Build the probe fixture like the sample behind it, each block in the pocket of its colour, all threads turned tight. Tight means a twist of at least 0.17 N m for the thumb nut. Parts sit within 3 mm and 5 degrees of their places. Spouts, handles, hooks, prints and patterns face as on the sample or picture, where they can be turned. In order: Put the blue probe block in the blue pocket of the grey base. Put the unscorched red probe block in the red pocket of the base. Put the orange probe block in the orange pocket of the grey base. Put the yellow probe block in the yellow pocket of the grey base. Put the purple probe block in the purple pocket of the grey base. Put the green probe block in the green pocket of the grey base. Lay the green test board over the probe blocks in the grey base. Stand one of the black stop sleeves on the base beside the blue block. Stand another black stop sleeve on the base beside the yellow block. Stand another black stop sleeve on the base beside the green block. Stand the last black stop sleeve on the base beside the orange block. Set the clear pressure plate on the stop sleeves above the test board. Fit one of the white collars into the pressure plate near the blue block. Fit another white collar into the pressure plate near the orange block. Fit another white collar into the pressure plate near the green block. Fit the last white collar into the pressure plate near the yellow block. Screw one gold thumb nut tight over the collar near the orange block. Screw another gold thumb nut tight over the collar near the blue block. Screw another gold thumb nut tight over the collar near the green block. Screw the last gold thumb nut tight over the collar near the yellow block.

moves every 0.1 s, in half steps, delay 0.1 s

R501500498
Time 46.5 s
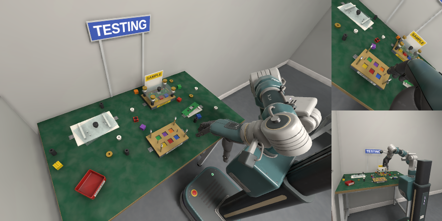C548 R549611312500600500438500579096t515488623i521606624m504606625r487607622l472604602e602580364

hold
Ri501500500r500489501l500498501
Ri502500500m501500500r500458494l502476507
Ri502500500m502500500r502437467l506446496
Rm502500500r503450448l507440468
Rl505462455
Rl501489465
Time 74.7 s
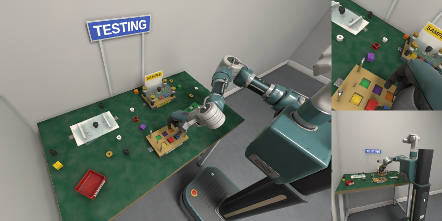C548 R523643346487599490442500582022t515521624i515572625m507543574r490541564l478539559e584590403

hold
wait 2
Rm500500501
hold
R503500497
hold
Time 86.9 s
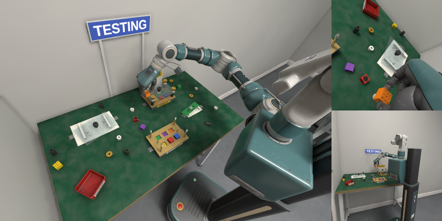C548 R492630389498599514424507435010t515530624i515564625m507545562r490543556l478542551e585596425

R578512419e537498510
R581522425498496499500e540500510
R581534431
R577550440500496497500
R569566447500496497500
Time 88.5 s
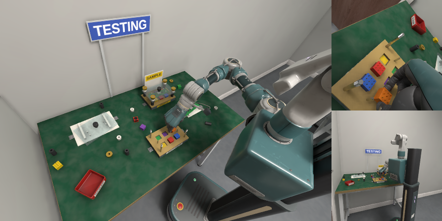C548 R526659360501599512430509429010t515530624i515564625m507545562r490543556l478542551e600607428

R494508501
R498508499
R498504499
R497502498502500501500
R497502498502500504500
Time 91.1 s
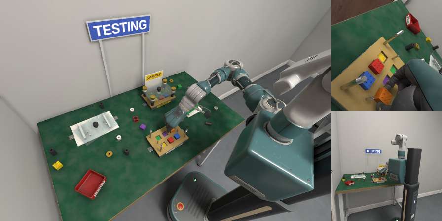C548 R524661361492599513427503431010t515529624i515563625m507545562r490543556l478542551e603610428

Rt500499500i500501500
Rt500499500i500502500
Rt500498500i500503501
Rt500495500i500507501m500499502r500499501l500499501
Rt500494500i500509501m500499505r500497503
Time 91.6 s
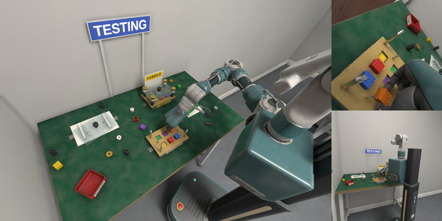C548 R525661361493599513428504431014t515526624i515564624m507545562r490543556l478542551e603610428

R499502494t500496500i500511501m499499506r500498506l501498505
R498496493i500511501m499500506r500499504l501499504
R498470493i500510501m500500506r500500503l501499506
R500440497m500499505r500500502
R501420496i500497500r500500502l501499503
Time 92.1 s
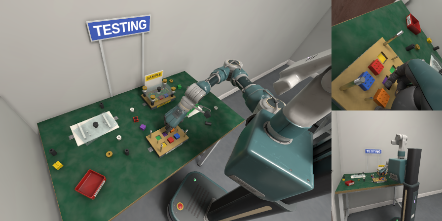C548 R524659361493599513428504431024t515521624i515576625m506544571r490540561l479540556e603609428

R502418497i500495500r500500502l500500502
R500418497r500500502l500500501
R500422497i500498500r500500502e498454499
R501450496r500500502
hold
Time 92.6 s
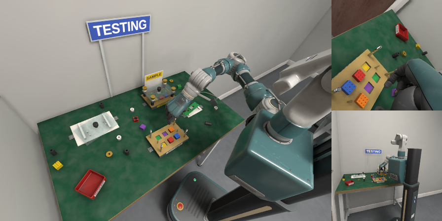C548 R524639360493599513428504431022t515521624i516573625m506543574r490540565l479539559e602599429

hold
R498500499
hold
B499502499
B497511497
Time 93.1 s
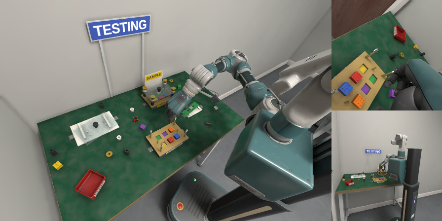C548 R524637360493599513428504431022t515521624i516573625m506543574r490540566l479539559e601597428

B493523494
R500500493 B490537490
B487548487
B485558484
B484563483
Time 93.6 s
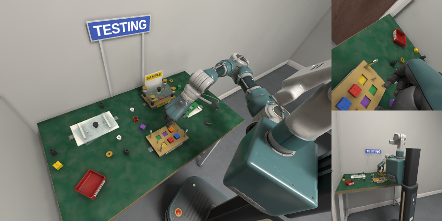C548 R521637350493599513426504432022t515521624i516573625m506543574r490540566l479539559e599597416

B483567482
B483567482
B483565482
B485560483
B486553485
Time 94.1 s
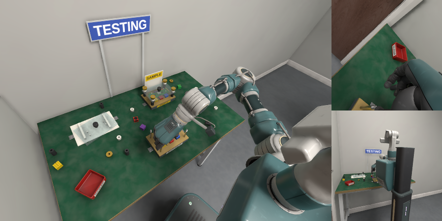C548 R511637323494599514422504437022t515521624i516573625m506543574r490540566l479539559e594597384

B489544488
B491533491
B495521494
hold
hold
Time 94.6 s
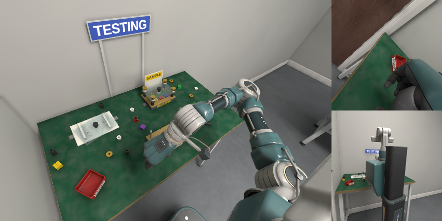C548 R503637307495599514420504440022t515521624i516573625m506543574r490540566l479539559e589597365

hold
hold
hold
hold
hold
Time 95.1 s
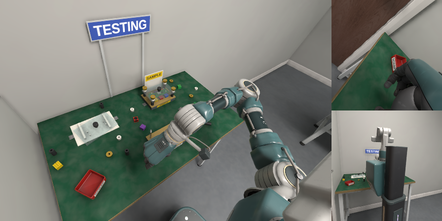C548 R504637307495599514420504440022t515521624i516573625m506543574r490540566l479539559e589597365

hold
R497498498500502500500
R482486499497512498500
R462476499493524496500
R433480501490532494500
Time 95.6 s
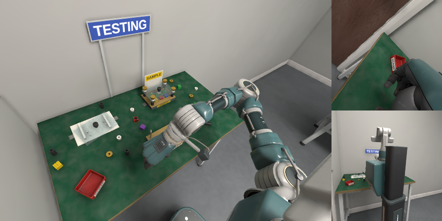C548 R502636307496599513418504443022t515521624i516573625m506543574r490540566l479539559e588597364

R408490504489534496500
R396502506490534497500
R396508506490534497500
R396512506489534499500e421502481
R396514506489534499500e425504478
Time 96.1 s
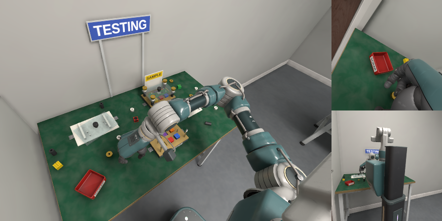C548 R481634308503600504405504468022t515521624i516573625m506543574r490540566l479539559e568595362

R396518506490534501500e425508474
R396520506490532501500e427510471
R398518507490532501500
R398518507489534503500
R396518506489534503500
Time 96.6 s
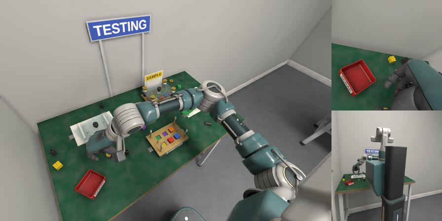C548 R455639310504600494400503496022t515521624i516573625m506543574r490540566l479539559e549596355

R398520507489534503500
R398520507489534503500
R399522505490534506500e433512444
R399526505490534506500
R403530505492534507500
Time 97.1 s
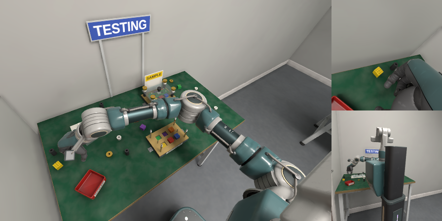C548 R429644312499599483403503525022t515521624i516573625m506543574r490540566l479539559e531600343

R408540505492534507500
R419546505491534509500
R442546504491532509500
R467540502492530509500
R487524502496520507500
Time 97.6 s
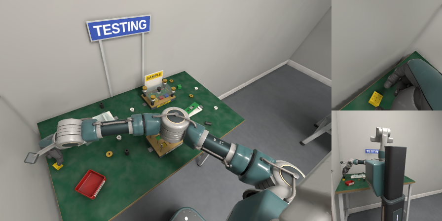C548 R407653313488597477414502551022t515521624i516573625m506543574r490540566l479539559e517606326

R497510501
hold
hold
hold
R502520497
R504540497501498498500
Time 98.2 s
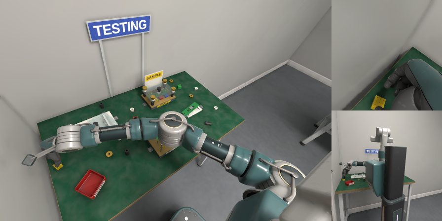C548 R405657314483596476419500559022t515521624i516573625m506543574r490540566l479539559e516608324

R504542497
R501528498
R501514498
R503510499
R503504499e499498497
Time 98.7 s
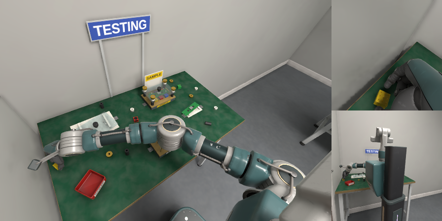C548 R405664313484596477418501558022t515521624i516573625m506543574r490540566l479539559e515612323

hold
hold
hold
R502506497500498500500t500502500i500498500
R501510498t500504500i500496500
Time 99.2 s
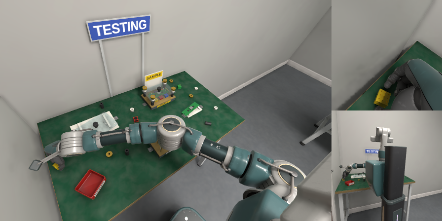C548 R405665313484596477418501558022t515521624i516573625m506543574r490540566l479539559e515612323

R501510498
Rt499504500i499496500
Rt499503500i499496500
Rt500503500i500495500
Rt500504500i500495500
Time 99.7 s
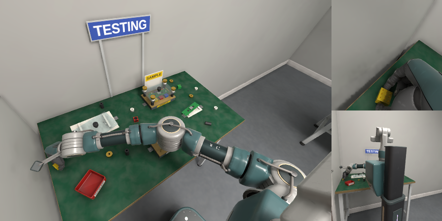C548 R405667313484596476418501557014t515526624i515567625m506543574r490540566l479539559e515613322

Rt500504500i500495500
Rt500499500i500499500
Rt501505499i501494498r500500499
Rt501511497i502488496m500500497r500500497l500500497
R503496499t501516495i502485495l501500497
R507480499499502502500m500500497r500500497
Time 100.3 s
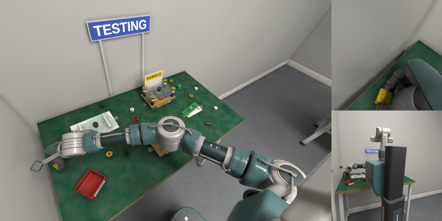C548 R405667313484596477418501557010t515528624i516563625m506543573r490540565l479539559e515613322

R515460502499506502500m500500497r500500497l501501498
R538444505497508501500t502515496m500500497l501500498
R562438512498508499500m500500497r500500497l500500498
R585440520498508499500m500500497r500500497l500500498e566462583
R600450522498506499500e574462585
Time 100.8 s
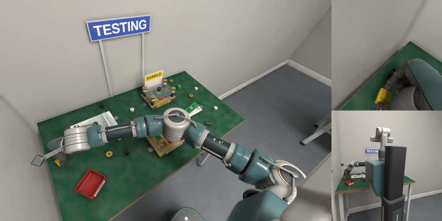C548 R411657315483596476421501561009t515529624i515563625m506543568r490540561l479539555e521608331

R609462522498506499500m500500497r500501498l500501498
R613472524498508499500
R613476524498508499500
R614480525497506498500m500501498r500501499l500501499
R615482523497506498500e597486552
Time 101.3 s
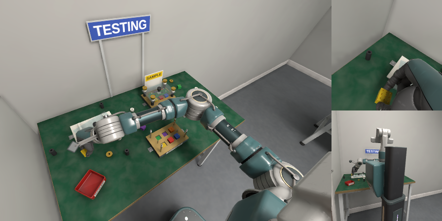C548 R435649321481595477425501566009t515529624i515563625m506543564r490540558l479541552e542602351

R614484525498508499500
R614484522499508497500m500501500r499501499
R614486522499506497500
R613482524498506499500
R613484524498506499500e611494519
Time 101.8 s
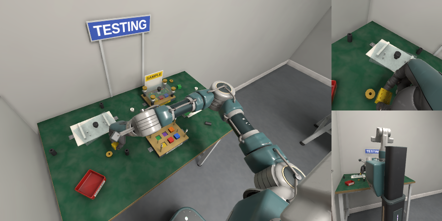C548 R466644328479595476430503571010t515529624i515563625m507545563r490542557l478541551e567599362

R613484524497508498500e613492511
R613484524497508498500e620490503
R613484524498508499500
R611486523498506499500
R601510520498506499500
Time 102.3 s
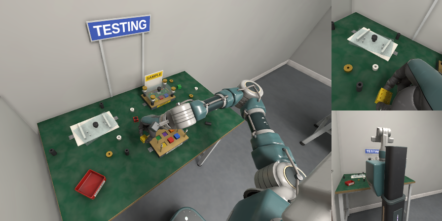C548 R494640334477594476435504576010t515529624i515563625m507545563r490542556l478541551e596598364

R589540518498506499500
R564570513499508497500
R541582509499508497500
R517576503498508499500
R507558499498506499500
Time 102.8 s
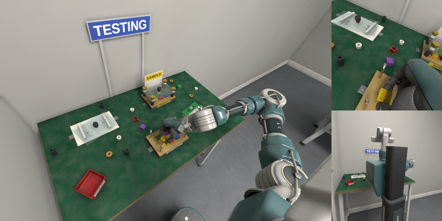C548 R514650339477594476440505580010t515529624i515563625m506545563r490542556l478541551e619603359

R502532497500504500500
hold
hold
hold
hold
hold
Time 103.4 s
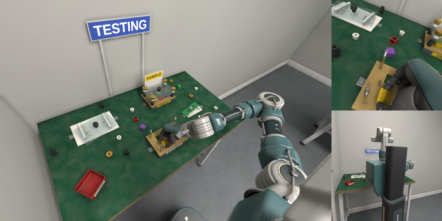C548 R515658339476594476442506581010t515529624i515563625m506545563r490542556l478541551e619606359

R498498499
hold
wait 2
R500504500e501494498
R501508503503498499500
R501510503
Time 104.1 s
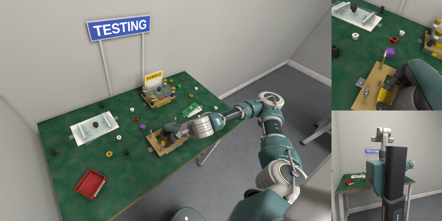C548 R515659339476594476442506581010t515529624i515563625m506545563r490542556l478541551e619606359

R502508501
R502504501
R502502501
R500502500503500499500
R500502500505500498500
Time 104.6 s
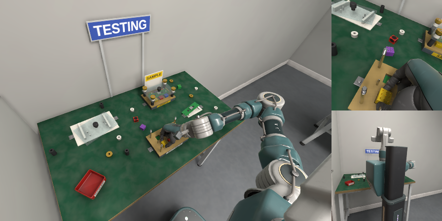C548 R515660340476594477441505581010t515529624i515563625m506545563r490542556l478541551e619606359

R500502496508500498500
R498502495510500499500
R499504493507500499500
R499504493504500500500
R498502495503500499500t500515496r500501499
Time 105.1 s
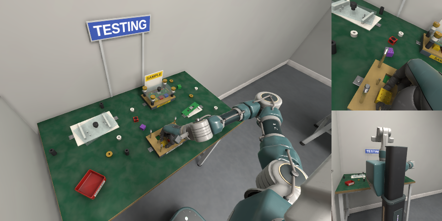C548 R515661340477596482441501581010t515529624i515563625m507545563r490542556l478541551e618606359

hold
hold
hold
Rt501511497i502489497
R499500497500498500500t500504499i500496499
Rt500499500i500501500
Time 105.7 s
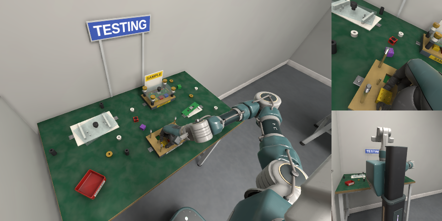C548 R515661340478596483441500581010t515530624i515563625m506545563r490543556l478541551e617607359

Rt500498500i500501500
Rt500498500i500501500
Rt500497500i500502500
Rt500494500i500506500m500499502r500499501l500499501
R502496497t500491501i500509500m500501504r500497503l500499504
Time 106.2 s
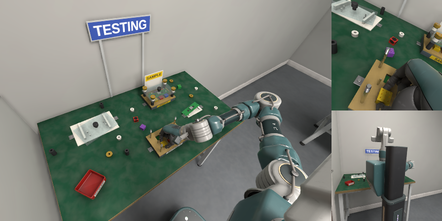C548 R515661340478596483441501581014t515527624i515566625m506545563r490543556l478541551e617606359

R502480497t500491501m500498507r500498506l500499503
R501466498t500495500i500503500m500499508r500499504l501499506
R499472497t500500499m500499506r500500503l501499504
Rt500502500i500499500m500500504r500500502l501499504
Rr500500502
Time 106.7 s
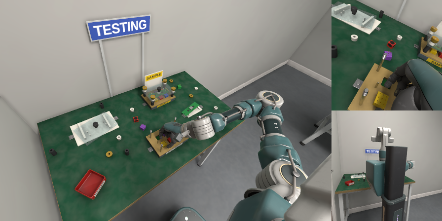C548 R515657340478596483441500581025t515519624i515574625m507543572r490540562l478539557e618605359

Rr500500502
Rr500500502
Rt500499500i500501500m500500501
Rt500493502i501509502m499501512
Rt500481501i502520501m498513533
Rt500473499i505524499m497541546r500500501
Rt500476497i508522497m500559536
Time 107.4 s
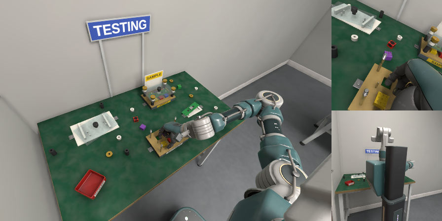C548 R515657340478596483441501581038t515512626i516584627m506545589r490540565l479539559e618605359

Rm502544516
Rm502525502
Rm501509500
hold
R499492502501504498500t500505501i500491501m500492500
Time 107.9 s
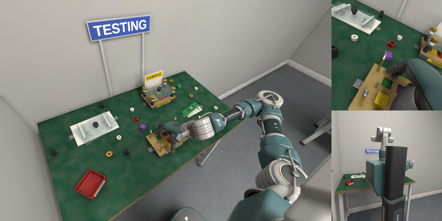C548 R515657340478596483441501581096t515488623i524606624m506603625r490540566l479539559e618605359

R499482511502514497500t500510501i500485501m500489499
R496476519505524496500t500513501i500486501m500489500
R495476525505528496500t500513500i500488500m500489500
R492480530504528493500t500512500i500488500m500488500
R492486535504526493500t500512500i500489500m500488500
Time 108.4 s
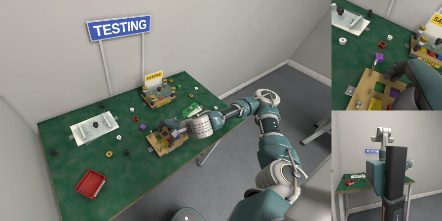C548 R515653344478597488452500588073t515502624i524589626m506592625r490540566l479539559e613604361

R491488536504526493500t500512500i500489500m500488500
R489490535503526495500t500511500i500495500m500490500e470488508
R487492536501526494500t500503500i500496500m500495500
R483494534501526494500t500502500i500498500m500497500
R480496532502528492500
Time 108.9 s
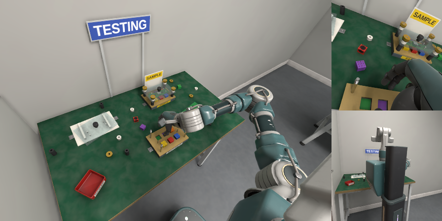C548 R513650353482598494471500596043t515518624i524575626m506575625r490540566l479539559e605602363

R474498529502528492500t500506499i500496499m500496499r500501499l500500499
R469500526502526492500t500501500i500499500m501500500r500501500l501500500
R467502523501526494500t500506499i500497499m500497499l500500499
R464504519501526494500t500499500i500502500m500501500r500500501l500500501
R463506513501526494500t500499500e434498500
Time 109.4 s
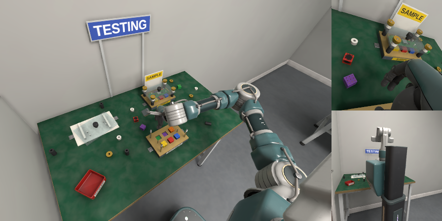C548 R506650362488599499497500600036t515521624i524571625m506572625r490541566l479539559e591601365

R460510510501526494500
R459512507499528493500
R460516505499528493500e433502492
R461518504498526495500
R465520501498526495500
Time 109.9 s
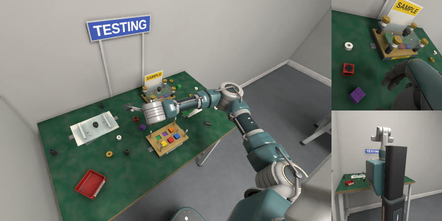C548 R497653365493600501518500598038t515520624i524573625m506573625r490540566l479539560e573602363

R468526500498526495500
R472528500498526495500
R478532499498522495500
R485532498498518495500
R492532498499514497500
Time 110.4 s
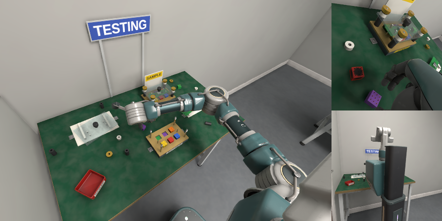C548 R489660366499600500541500591038t515520624i524573625m506573625r490540566l479539560e559605359

R498524499501510498500
R501512498
hold
hold
hold
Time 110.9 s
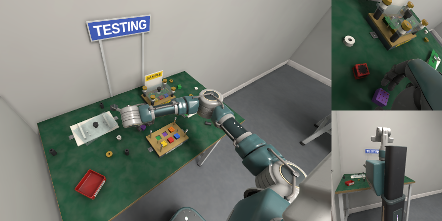C548 R488665366501600500548499588038t515520624i524573625m506573625r490540566l479539560e556608358

R498504499t500502500i500498500m500498500
R498510499t500504500i500496500m500496500e500492500
Rt500504500e496486500
R498502499t500504500i500496500m500496500
Rt500503500i500496500m500496500
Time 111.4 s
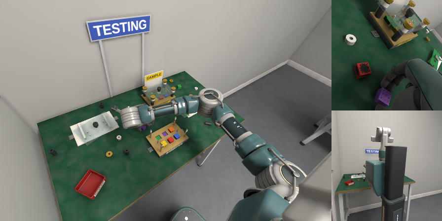C548 R487666366501600500548499588030t515524624i524570625m506569625r490540566l479539560e555607358

Rt500503500i500496500m500496500
Rt500503500i500496500m500496500
Rt500503500i500496500m500496500
Rt500501500i500496500m500496500
Rt500502500i499500500m500499500
Rt501509498i499498499m500498499r500500498l500500498
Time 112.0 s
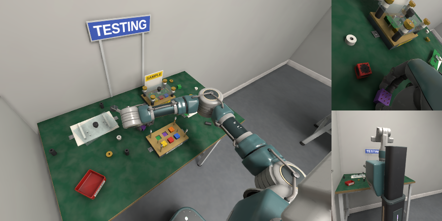C548 R487666366501600500548499588022t515527624i524564625m506563625r490540566l479539560e555607358

R502496497500498500500t501515496i499495498m500496498r500500497l501500497
R502480497499488502500t501515496i499493498m500494497r500500497e509474505
R502462497499478502500t501515496i499492498m500492497r500500497l501501497e519452511
R507448495499470502500t501514496r500500497
R514446492499464502500r500500497l500500498
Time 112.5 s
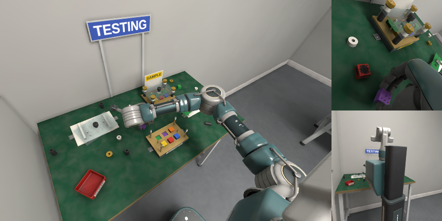C548 R487663366500600500541500591020t515529624i523564625m506563625r490540563l479539557e557602359

R519446490499462502500r500500497l500500498
R525448489499462502500e558466514
R532454484499462502500r500501497l500501498
R539460480499462502500
R544470479496462503500
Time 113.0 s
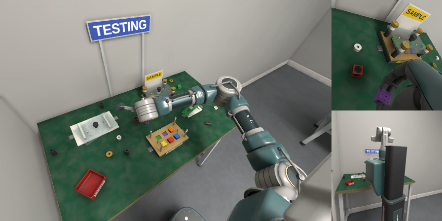C548 R492652365499600499513501599019t515529624i523564625m507563625r490540559l479540554e570593362

R549482477496462503500r499501498l500501498
R552496477497462501500
R552506477497462501500
R549514477497462501500
R547520478497462501500
